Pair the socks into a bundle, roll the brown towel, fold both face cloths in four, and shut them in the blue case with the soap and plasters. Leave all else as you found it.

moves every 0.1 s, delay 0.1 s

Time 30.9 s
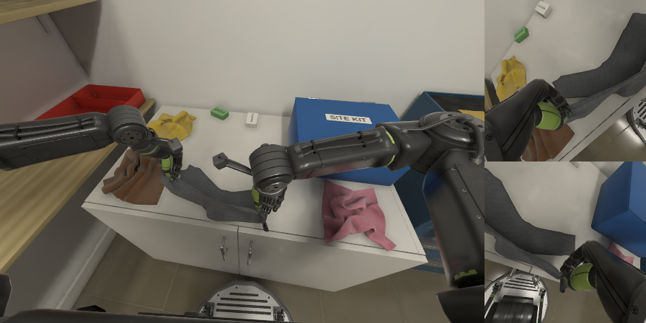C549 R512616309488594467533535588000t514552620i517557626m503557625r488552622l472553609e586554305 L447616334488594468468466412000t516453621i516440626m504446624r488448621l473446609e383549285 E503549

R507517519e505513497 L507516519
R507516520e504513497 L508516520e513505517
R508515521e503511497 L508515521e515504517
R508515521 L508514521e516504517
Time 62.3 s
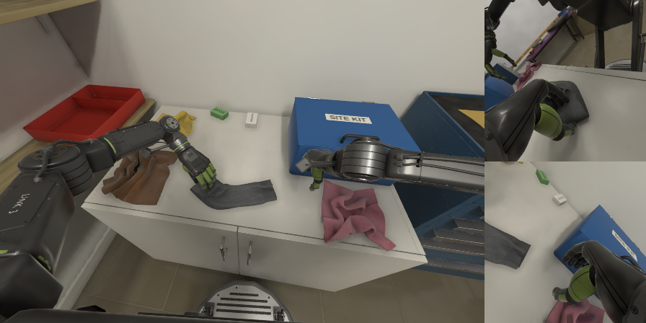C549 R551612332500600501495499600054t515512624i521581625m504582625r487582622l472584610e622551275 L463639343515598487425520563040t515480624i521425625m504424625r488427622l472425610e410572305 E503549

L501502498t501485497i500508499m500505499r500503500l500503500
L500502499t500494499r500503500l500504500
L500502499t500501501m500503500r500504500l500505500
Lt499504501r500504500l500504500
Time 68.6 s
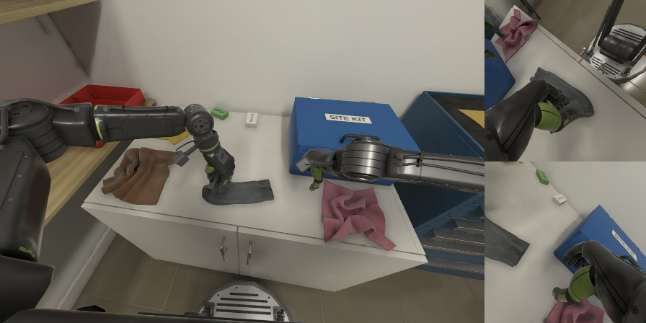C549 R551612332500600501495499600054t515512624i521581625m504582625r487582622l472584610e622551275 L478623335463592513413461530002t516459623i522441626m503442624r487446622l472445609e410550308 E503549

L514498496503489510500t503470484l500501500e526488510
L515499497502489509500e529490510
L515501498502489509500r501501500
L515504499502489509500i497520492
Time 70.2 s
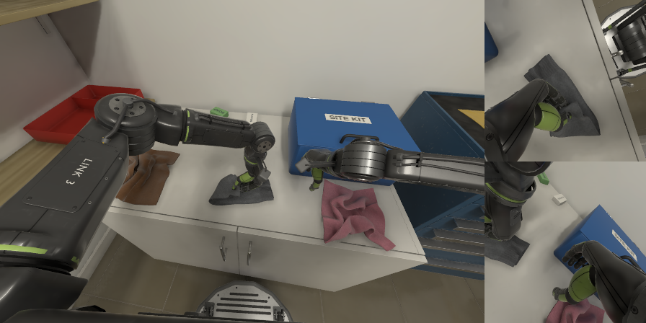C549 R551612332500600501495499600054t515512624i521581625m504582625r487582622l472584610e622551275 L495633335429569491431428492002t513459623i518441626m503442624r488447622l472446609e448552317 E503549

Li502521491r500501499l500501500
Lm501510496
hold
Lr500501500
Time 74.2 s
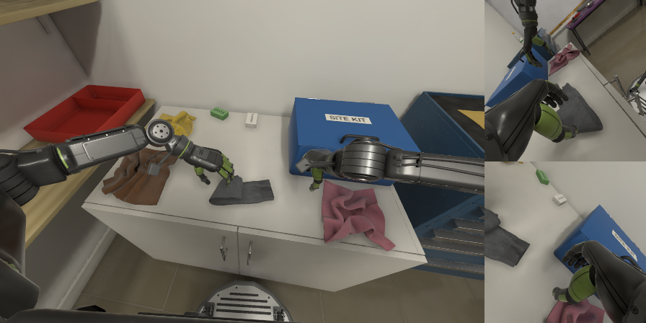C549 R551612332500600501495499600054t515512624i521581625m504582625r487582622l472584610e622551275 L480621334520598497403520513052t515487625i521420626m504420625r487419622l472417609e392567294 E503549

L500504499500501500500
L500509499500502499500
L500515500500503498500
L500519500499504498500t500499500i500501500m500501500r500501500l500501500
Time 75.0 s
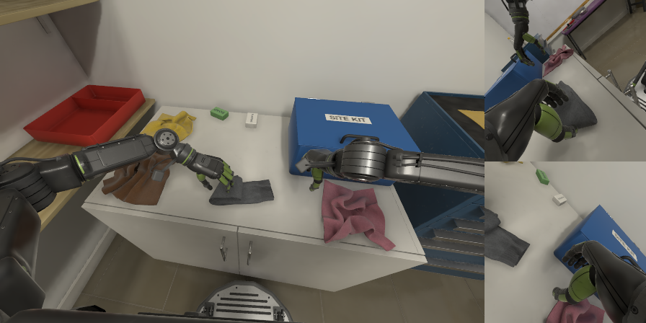C549 R551612332500600501495499600054t515512624i521581625m504582625r487582622l472584610e622551275 L480632334523597495405524520050t515486625i521421626m504420625r488420622l472418609e395574295 E503549

L500504500
L500501499
hold
hold
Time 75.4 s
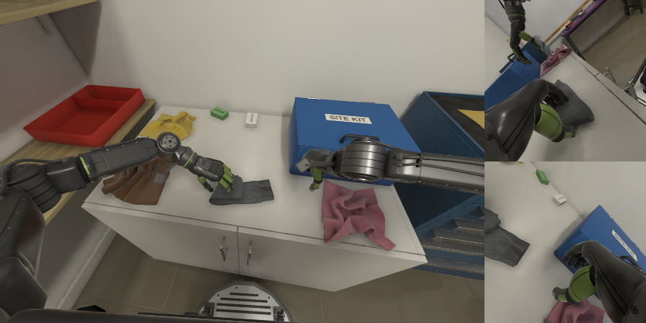C549 R551612332500600501495499600054t515512624i521581625m504582625r487582622l472584610e622551275 L480635335524597494405525521050t515486625i521421626m504421625r488420622l472418609e396574295 E503549

hold
L500499499
L500500499
L500502499
L501502499
L501502499
L501502499
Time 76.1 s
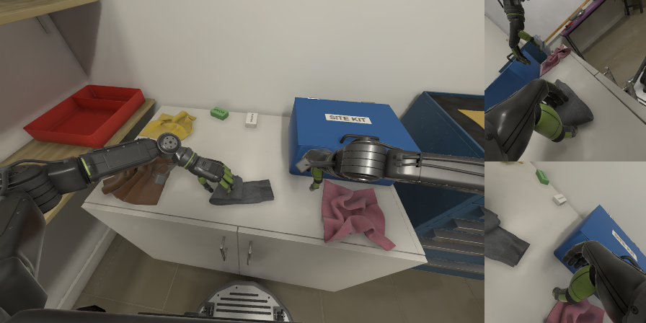C549 R551612332500600501495499600054t515512624i521581625m504582625r487582622l472584610e622551275 L480635334524597494405525521050t515486625i521421626m504421625r488420622l472418609e396575295 E503549

L500502499
L500502499
L500502499
L501502499
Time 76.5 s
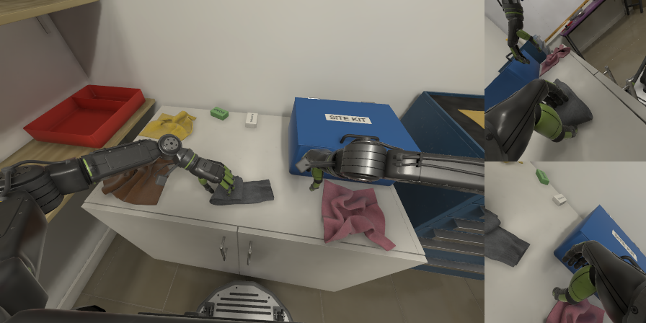C549 R551612332500600501495499600054t515512624i521581625m504582625r487582622l472584610e622551275 L481637334524597494405525521050t515486625i521421626m504421625r488420622l472418609e397576295 E503549

L501502499t500497500i500502500m500501500r500506500l500506500
L500502499t500492499i500504499m500502499
L500501499t500496500i500503500m500502500r500505500l500505500
L500501499t501486498i500508499m500505499r500504500l500503500
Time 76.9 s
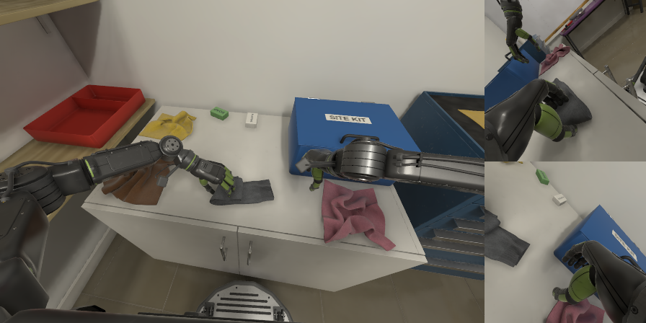C549 R551612332500600501495499600054t515512624i521581625m504582625r487582622l472584610e622551275 L481638334524597494405525521046t515483624i521423625m504422625r488424622l472423609e397576295 E503549

L501501499t502479495i499512498m500507499l500503500
L501501499t501484496i500509498m500507499r500504500l500504500
L500502499t500495499i500504500m500505500r500505500l500505500
L500502499t499504502r500506500l500505500
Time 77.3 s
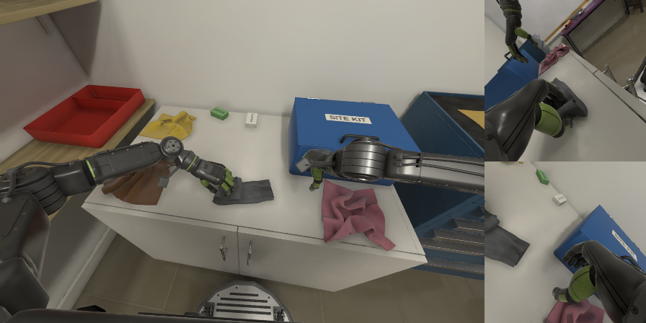C549 R551612332500600501495499600054t515512624i521581625m504582625r487582622l472584610e622551275 L481639334524597494405525521018t517464621i521433624m504428624r488428622l472427609e397577295 E503549

L500502499t499506503i500500501l501504500
Lt499505502m500502501r500504500l501504500
Lt499504501r500504500
L500501499m500502500l500502500
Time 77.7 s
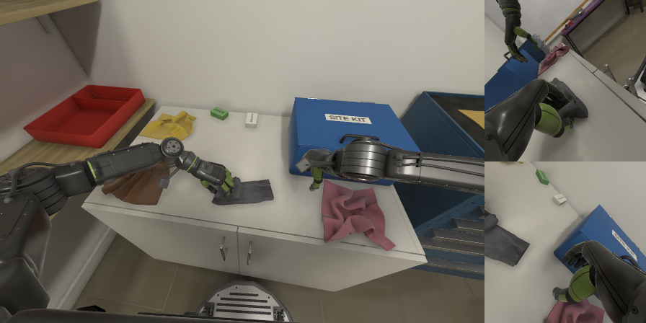C549 R551612332500600501495499600054t515512624i521581625m504582625r487582622l472584610e622551275 L482639334524597494406525521023t516470623i521433625m504430625r487433622l473433609e397577296 E503549

L500502499r500503499l500502500
Lt500501500
hold
L499502499t500501501r500502500
Lt500502501i500499501m500500501r500501500l500499500
Lt500504501i500496501m500498501r500497500l500494500
Lt500506500i500494500m500496500r500492500l500490500
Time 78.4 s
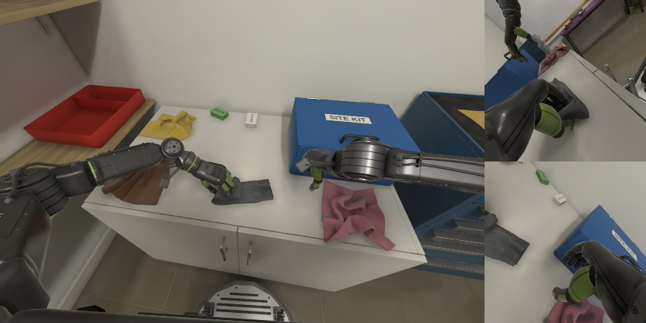C549 R551612332500600501495499600054t515512624i521581625m504582625r487582622l472584610e622551275 L482639334524597495406525521025t515473624i521433625m504432625r487436622l473436609e398577296 E503549

Lt500507500i500494500m500495500r500491500l500490500
Lt500507500m500495501r500492500
Lt500508500r500494500
Lt500508501
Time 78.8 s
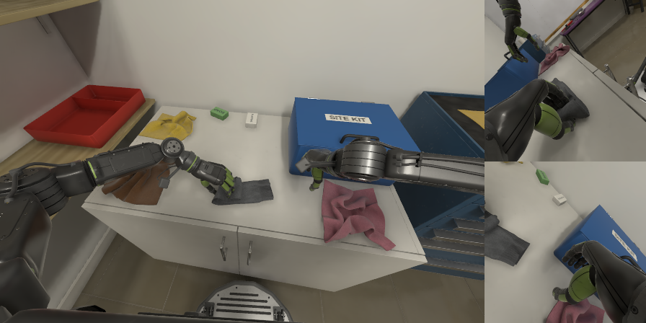C549 R551612332500600501495499600054t515512624i521581625m504582625r487582622l472584610e622551275 L482639335524597495406525521033t515475624i521427625m504427625r487427622l473425609e398577296 E503549

Lt499508501m501498501
Lt500500501i500502500m501500500r500507500l500506500
Lt500494499i500504499m500502499r500508500
Lt501486497i500508499m500504499
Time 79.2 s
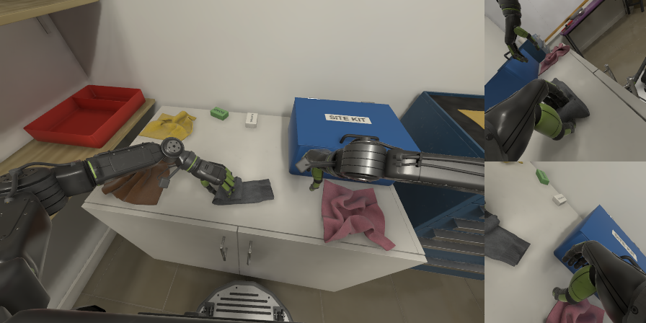C549 R551612332500600501495499600054t515512624i521581625m504582625r487582622l472584610e622551275 L482639335524597495405525521035t515477624i521427625m504427625r487427622l473427609e398577296 E503549

Lt502477493i500512497m500507498
Lt503473490i499515496m500509498r500503500l500501500
Lt502482494m500508499r500504500l500503500
Lt501491497i500508498r500504500l500504500
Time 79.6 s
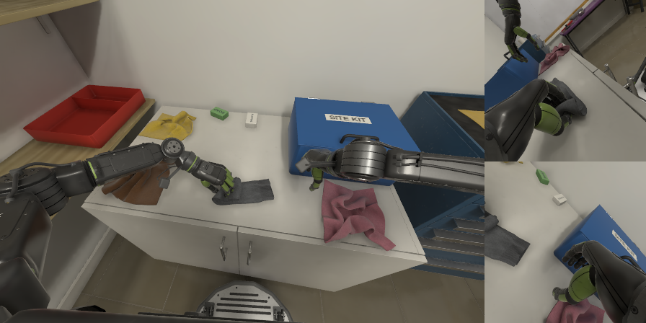C549 R551612332500600501495499600054t515512624i521581625m504582625r487582622l472584610e622551275 L482640334524597495406525521009t517458619i521435624m504433623r487432622l473430609e398577296 E503549

L499502499t500497500i500507499m500504500r500504500l500504500
L499503499t500498500r500505500l500503500
Lt500499501i500505500l500503500
Lt500496499i500506499m500504500r500504499
Lr500504499l500502500
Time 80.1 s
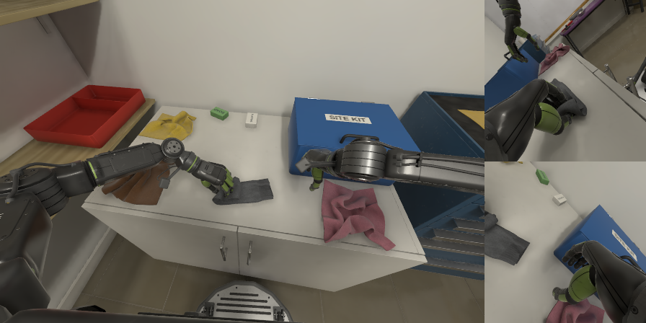C549 R551612332500600501495499600054t515512624i521581625m504582625r487582622l472584610e622551275 L482640335524597495406525522010t516461622i521437625m504435624r487436622l472436609e398578296 E503549

Lt500490496i500508497m500505499l500502500
Li500508498r500504500
Lt501483492i499512496m500507498
Lt502480491i499514496m500507498
L498502499t502477489i499515494m500508497l500501500
Lt502477489i500516494m501508497
L499503499t502476488i500517493m501509497r500503499l500502500
hold
L499502499i499518494
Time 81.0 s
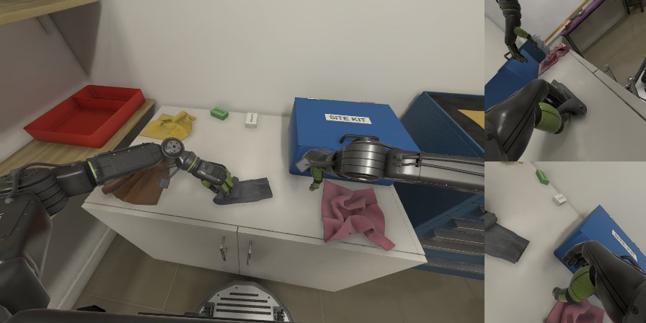C549 R551612332500600501495499600054t515512624i521581625m504582625r487582622l472584610e622551275 L482639335525597495406525522005t517458621i521438625m504438624r487439622l472440609e398578296 E503549

Lt502476488r501503500
hold
Li500519493m500509497r500504500l500501500
Lt502475487
hold
Lm501509497
Ll500501500
Li498519493
Lt502474487m500509497
